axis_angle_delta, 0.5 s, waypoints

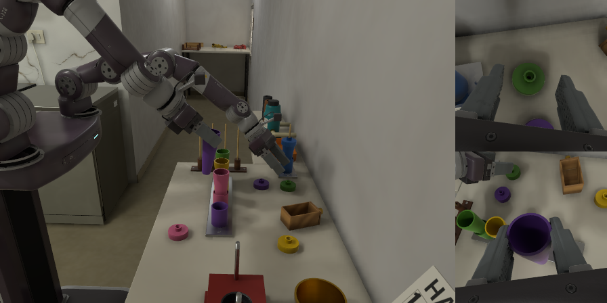R 533 -132 236, 65 31 -70, 40 -92 -4, 43. L 747 54 76, 65 -26 -71, -37 -93 1, 61. Base. Camera 581 -889 519, -1 92 -39, 100 2 2

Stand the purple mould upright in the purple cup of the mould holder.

right position: 2.6 -3.7 -4.4; rotation: 0.11 -0.92 -0.38 8.6; gripper: 3.9
left position: 0.1 -0.1 0.0; rotation: 0.55 -0.63 0.54 0.2
